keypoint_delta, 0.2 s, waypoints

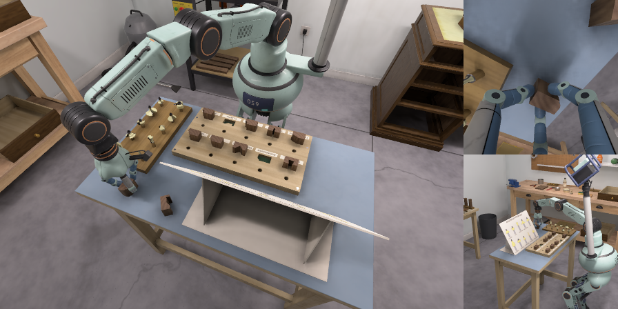R -318 597 354, 0 100 0, -34 0 -94, 25, tips 0 -19 146, 19 10 146, -19 10 146. Base. Camera 612, -1 79 61, 100 1 0

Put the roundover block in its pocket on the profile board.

R505489501494500485503499513t500503499i493497497m507497497 B500500500
